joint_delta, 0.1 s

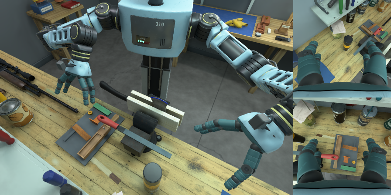R joints 66 56 -52 133 -127 103 -19, 481 -207 308, 61 -11 -79, -18 -98 1, 112, tips 19 -66 131, 19 66 131, -19 66 131, -19 -66 131. L joints 73 44 -33 67 -87 90 -132, 621 270 387, 37 -65 -67, -87 -49 0, 112, tips 19 66 131, 19 -66 131, -19 -66 131, -19 66 131. Torso joints 794. Base. Camera 786 142 753, -62 -15 -77, -23 97 0

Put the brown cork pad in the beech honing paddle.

R505491497501498510505500t500500500i500500500m500500500r500500500 L497505504501504501496500m500500500r500500500 B508480515
